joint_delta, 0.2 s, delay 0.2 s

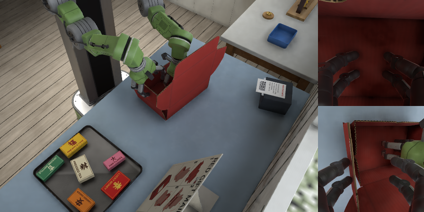R joints 3 1 52 66 132 165 25, 521 -120 157, -1 41 -91, -1 91 41, 67, tips 18 -42 146, 18 41 146, -18 40 146, -18 -42 146. L joints -21 10 28 66 133 130 65, 516 30 18, 0 0 -100, -1 100 0, 39, tips 18 27 147, 18 -27 146, -18 -27 146, -18 28 146. Torso joints 703. Base. Camera 1061 -603 976, -43 42 -80, 69 73 1

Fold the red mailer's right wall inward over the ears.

R519456723312502500480498t500502500i500500500m500500500r500503500 L500503488495510483510501t500501500i500499501m500498501r500500500 T499 B500500500
